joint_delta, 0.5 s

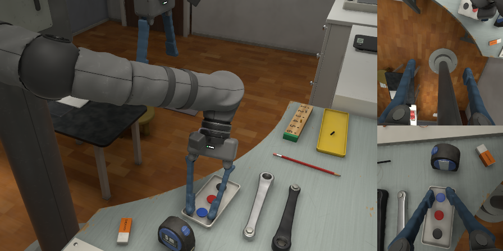R joints 82 -5 -112 53 -139 112 -75, 610 -56 24, 8 -49 -87, -99 -17 0, 30. L joints 96 39 -82 124 -120 120 -135, 397 124 251, 0 0 -100, 0 -100 0, 124. Camera 815 -521 588, -38 73 -56, 89 47 1

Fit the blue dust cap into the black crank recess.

R501501500501500500500487
